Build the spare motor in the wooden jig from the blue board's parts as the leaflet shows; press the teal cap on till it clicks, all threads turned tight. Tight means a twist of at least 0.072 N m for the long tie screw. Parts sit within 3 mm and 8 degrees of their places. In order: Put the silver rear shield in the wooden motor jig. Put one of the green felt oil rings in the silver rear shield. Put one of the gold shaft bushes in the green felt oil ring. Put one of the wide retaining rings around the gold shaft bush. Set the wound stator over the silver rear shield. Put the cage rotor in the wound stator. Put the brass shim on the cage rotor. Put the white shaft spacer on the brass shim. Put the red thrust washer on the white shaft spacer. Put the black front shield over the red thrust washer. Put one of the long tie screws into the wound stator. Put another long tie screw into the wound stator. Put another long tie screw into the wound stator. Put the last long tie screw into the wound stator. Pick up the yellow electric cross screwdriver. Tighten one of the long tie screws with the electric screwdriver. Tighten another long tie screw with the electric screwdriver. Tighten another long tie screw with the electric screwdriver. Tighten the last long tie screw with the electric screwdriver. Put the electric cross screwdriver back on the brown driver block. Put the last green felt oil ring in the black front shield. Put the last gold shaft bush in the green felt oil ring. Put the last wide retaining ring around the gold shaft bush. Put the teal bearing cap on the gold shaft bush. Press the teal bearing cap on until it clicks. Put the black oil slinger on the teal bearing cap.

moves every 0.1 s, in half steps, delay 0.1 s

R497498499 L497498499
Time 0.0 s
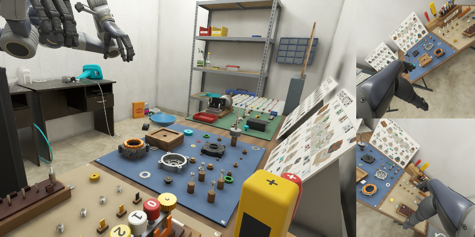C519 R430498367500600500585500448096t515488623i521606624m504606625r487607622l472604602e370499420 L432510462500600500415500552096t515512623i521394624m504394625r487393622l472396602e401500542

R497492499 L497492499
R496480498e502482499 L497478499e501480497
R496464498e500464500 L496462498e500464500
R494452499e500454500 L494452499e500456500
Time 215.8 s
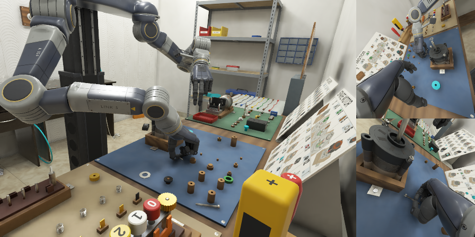C519 R503584396500600500573500568000t518538607i519552609m506543574r490541566l479539560e410533365 L516545450500600500495500600086t515504624i524403625m507403625r490460566l479461559e507515549

Rt500502498i501495497m500500498r500500499l500501498
R498498501t500503498m500500497r500500497l500500497
R498492501m500500497l501500497
R498486501m500500497r500500497
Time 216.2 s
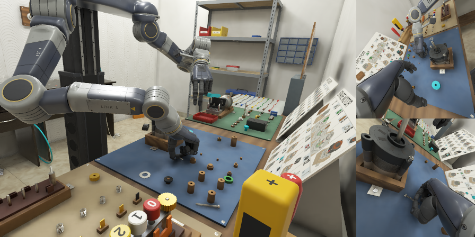C519 R503584396500600500573500568000t517537606i519552608m506543572r490541564l479539558e410533365 L517545450500600500495500600086t515504624i524403625m507403625r490460566l479461559e507515549

R498482501t501504498m500500497r500500497l501500498
R498480501m500500497l500500498
R499482498m500500497r500500497l500500498
R499484498
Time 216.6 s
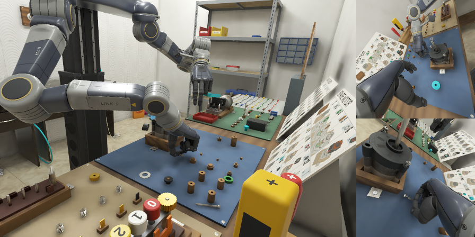C519 R503580396500600500573500568000t518537607i519551608m507543568r490540561l479539555e410532365 L516545450500600500495500600086t515504624i524403625m507403625r490460566l479461559e507515549

R498488501m500501498r500501498l500501498
hold
hold
Rm500500499r500501499l500501499
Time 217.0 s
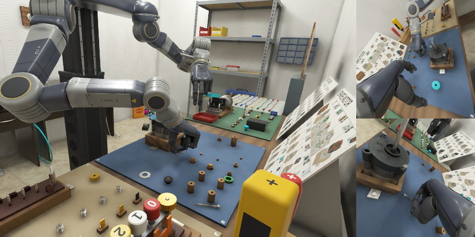C519 R503578396500600500573500568000t518537607i519551608m507544565r490542558l478541552e410532364 L516545450500600500495500600086t515504624i524403625m507403625r490460566l479461559e507515549

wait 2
Li499499500m500501500
Lt500502500i497497500m499514498
Lt500505500i495495500m498540483
Lt500506499i493494499m499546464
Lt500505499i494496499m501533454
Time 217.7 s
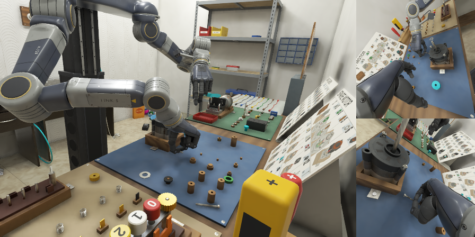C519 R503578396500600500573500568000t518537607i519551608m507544565r490542557l478541552e410532364 L516545450500600500495500600077t515508624i520397625m505434615r490460566l479461559e507515549

Li497498499
hold
hold
hold
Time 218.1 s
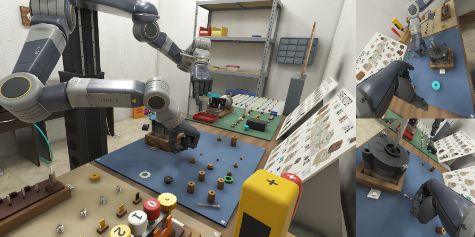C519 R503578396500600500573500568000t518537607i519551608m507544565r490542557l478541552e410532364 L516545450500600500495500600072t515512623i515394624m506456575r490460566l479461559e507515549

R497490499501502502500 Lt500492501i500508501
R500480500505502504500e511486488 Lt500489501i500511501
R503474501511502509500 L496494498496502498500t500487501i500513501
R503472501517502515500 L497488495493502493500t500489496i499514490
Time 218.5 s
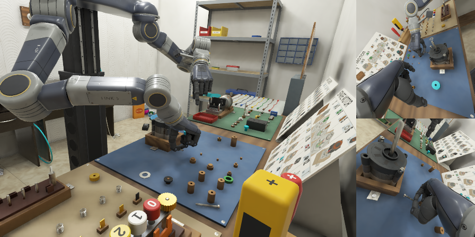C519 R504576396498600503574500567000t518537607i519551608m507544565r490542557l478541552e411530363 L516545450500600500495500600057t515503624i516404625m506456575r490460566l479461559e507515549

R507464503523502518500 L495484489489502491500t500489489i500514485
R509460506525504522500 L491484480485504489500t501488483i501511484
R511460509526504521500 L488486472481506486500t501490487i502510492
R512460511528504522500 L488488465479508483500t501487492i501510497
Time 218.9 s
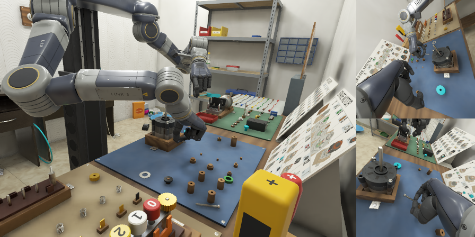C519 R505568398484597520576499565000t518537607i519551608m507544565r490542557l478541552e418526361 L516541446507599490498510599032t516487611i516423609m506456575r490460566l479461559e505517550

R515460514528504522500 L487490460475508481500t500490497i501512499
R517462515528504522500 L487492460475508481500t501489499i501505500
R517466517528504522500 L485494461475506481500t500494500i500502500
R517466517528504522500 L485496461475506481500t500503499i500501499m500500499r500500499l500500499
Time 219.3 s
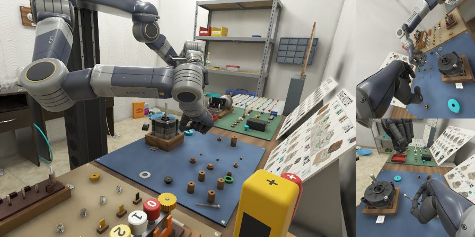C519 R508559401469586540578499563000t518537607i519551608m507544565r490542557l478541552e427522362 L514539437519594472506527596013t517473606i518434608m506457575r490460566l479461559e500524548

R518470519526504521500e544480511 L486498459475508481500t500503500i500502500r499500500l500500501
R518472519524504520500 L486500459475508481500t500499500l500500501
R515480519520504518500 L486502459474508479500m500500501r500500501
R513486515517504515500 L487502460475508481500t500496500i500501500m500500501
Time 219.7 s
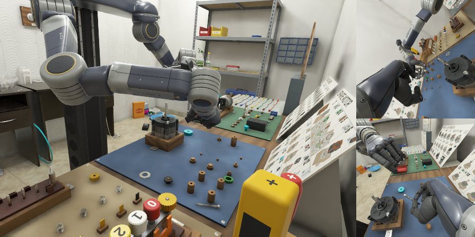C519 R512552406458571556580500560000t518537607i519551608m507544565r490542557l478541552e436519364 L512539427530583454517543589012t517473606i517435608m506457574r490460566l479461560e493532546

R508494512511502509500t500505497i501497498 L488504462476506483500t500499499i500503499m500499500r500500499l500500499
R503502508506502505500 L489508466479506483500t500498500i500501500r500500499
R499502503504500502500 L491510472483506485500i500502499
L492510479486504490500i500499500m500500501
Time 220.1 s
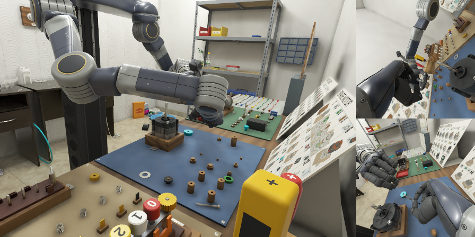C519 R514552408454564562581500559000t518538606i520551608m507544565r490542557l478541552e441518367 L510540418538570439528554579009t517471606i518436607m506456574r490460566l478461559e489536544

L494510487490502492500r500500501
L497508495492502496500
L497504499
hold
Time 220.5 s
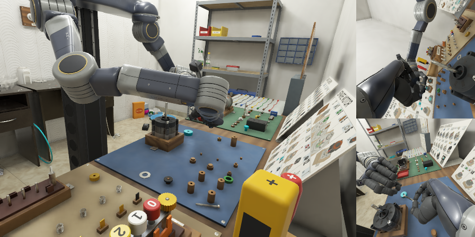C519 R514552408454563562581500559000t518538606i520551608m507544565r490542557l478541552e441518367 L510542415540563434532559575009t517470606i518436607m506456574r490460566l478461559e490535545

hold
hold
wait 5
L498504494505498497500
L502510489508496494500
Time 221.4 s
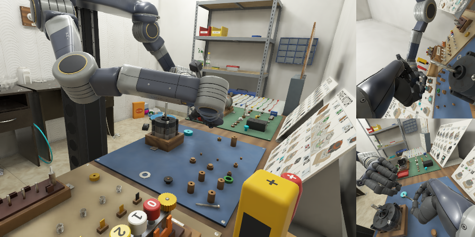C519 R514552408454563562581500559000t518538606i520551608m507544565r490542557l478541552e441518367 L509542415540564434532558575009t517470606i518436607m506456574r490460566l478461559e491534545

L503512486510496493500
L503512486510496493500
L503510491508496497500
L504510492
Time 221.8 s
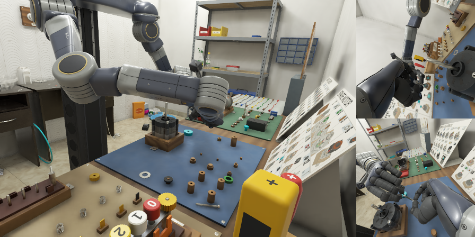C519 R514552408454563562581500559000t518538606i520551608m507544565r490542557l478541552e441518367 L511545412544566440532551580009t517470606i518436607m506456574r490460566l478461559e486541539

L505508494
L504508492
L503508493
L503508493
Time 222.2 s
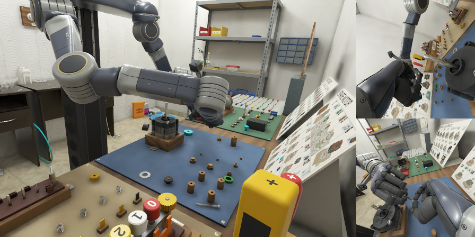C519 R514552408454563562581500559000t518538606i520551608m507544565r490542557l478541552e441518367 L512547411545567441531551580009t517470606i518436607m506456574r490460566l478461559e486542536

hold
hold
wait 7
L500498500t500495500i500504500
hold
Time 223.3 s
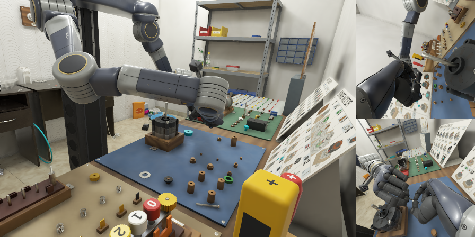C519 R514552408454563562581500559000t518538606i520551608m507544565r490542557l478541552e441518367 L513548410545567440531551580009t517470606i518436607m506456574r490460566l478461559e486542536

L500498500i501505500
Li501505500
Li500505500
Lt500499500i500505500
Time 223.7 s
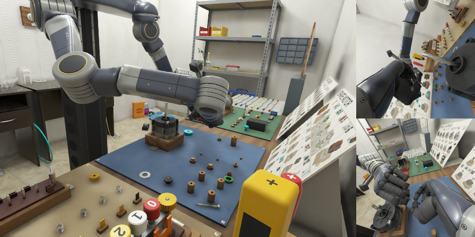C519 R514552408454563562581500559000t518538606i520551608m507544565r490542557l478541552e441518367 L513547410545567440531551580001t517465606i519442608m506456574r490460566l478461559e487542535

Lt500498500i500505500
Lt501497500i501505500
Lt501497500i500501500
Lt500501499i500501499
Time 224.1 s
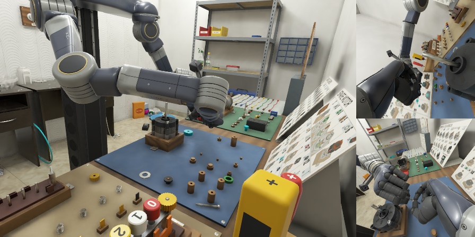C519 R514552408454563562581500559000t518538606i520552608m507544565r490542557l478541552e441518367 L513547410545567440531551580000t517463607i519446608m506456574r490460566l478461559e487542535

Lt500500498i500502498m500500498r500499498l500500499
Lm500500497r500500497l501500498
Lt501498499i501503499m500500497r500500497l501500497
Lm500500497r500500497
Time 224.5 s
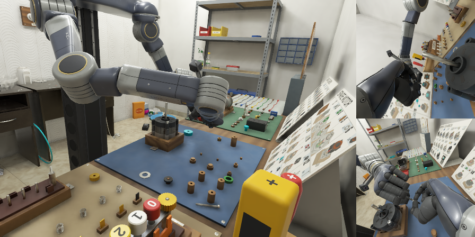C519 R514552408454563562581500559000t518538606i520552608m507544565r490542557l478541552e441518367 L513548410545567440531551580000t517464606i519447607m506456572r490460564l479461558e487542535

Lm500500497l500499498
Lt500498499r500499498
Rt501503498i500497499
Rt500501500i500499500 Lm500500499
Rt500499500i500501500
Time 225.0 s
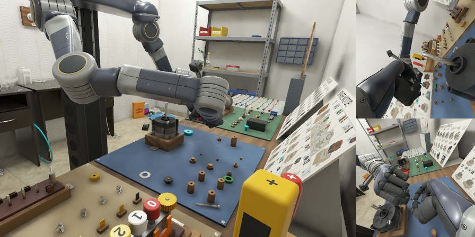C519 R514552408454563562581500559000t518538606i520552608m507544565r490542557l478541552e441518367 L513547410545567440531551580000t518464606i520447608m506456569r490459561l479460555e487542535

Rt500498500i500502500
Rt500496500i500504500
Rt500491501i499511499m500499503r500500502l500499502 Li500502499
Rt500493500i499511499m500500506r500497503l501498503
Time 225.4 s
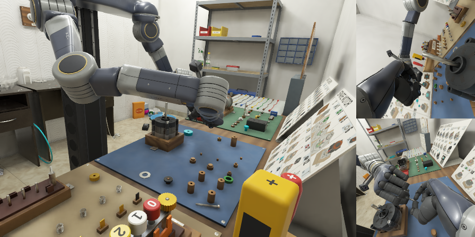C519 R514552408454563562581500559000t518536606i519554609m507544565r490542557l478541552e441518367 L513548410545567440531551580000t517463606i520448608m506456568r490459561l479460555e487542535

Rt500496500i499507500m500500506r500499506l501498505
Ri499503500m500500505 Lt500498500
Rm500500504r500501503l500500503
Rr500500502l500500502
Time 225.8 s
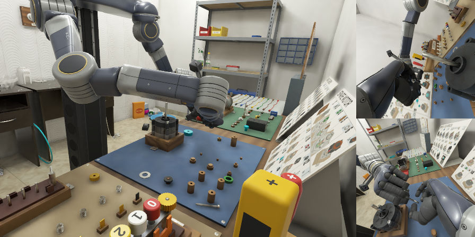C519 R514552408454563562581500559010t518529606i518564608m507544571r490540563l479539557e441518367 L513547410545567440531551580000t517463606i519448608m506456568r490459561l479460555e487542535

Rr500500502
Rl500500501
hold
R498498501
R503492493
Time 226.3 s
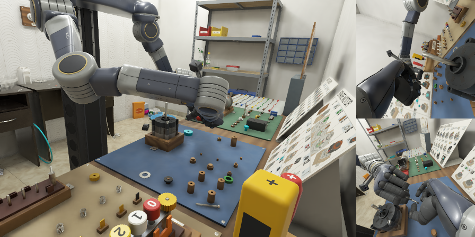C519 R514552408454563562581500559010t518529607i518565608m507544574r490541565l478539559e441518367 L513547410545567440531551580000t517463606i519448608m506456568r490459561l479460555e487542535

R508484487
R511482485
R511482485
R509482484
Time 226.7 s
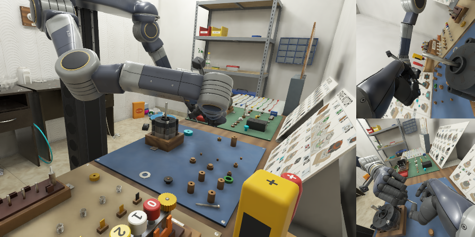C519 R516549406454563562581500559010t518529607i518565608m507544574r490541565l478539559e443516367 L513547410545567440531551580000t517463606i519448608m506456568r490459561l479460555e487542535

R507482485
R504488492
hold
hold
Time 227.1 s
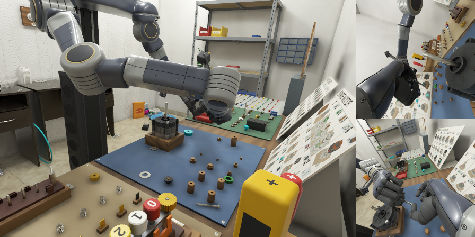C519 R518546403454563562581500559010t518529607i518565608m507544574r490541565l478539559e446513367 L513547410545567440531551580000t517463606i519448608m506456568r490459561l479460555e487542535

hold
hold
L497492502502500503500
R497498499 L495486503506498505500
R492490496496502498500 L490484507510498510500
